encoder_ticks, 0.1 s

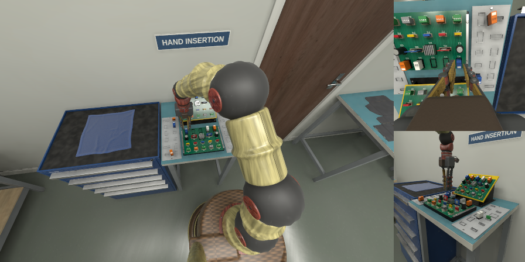R joints -22 16 26 91 1 48 -163, 564 216 97, -2 0 -100, -7 100 1, 22. Torso joints 302. Camera 50 189 821, 55 -4 -84, -8 -100 0
1801,2227,2345,3081,2058,2593,197,22,302

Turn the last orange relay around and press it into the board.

1755,2183,2348,3119,2057,2598,210,27,302
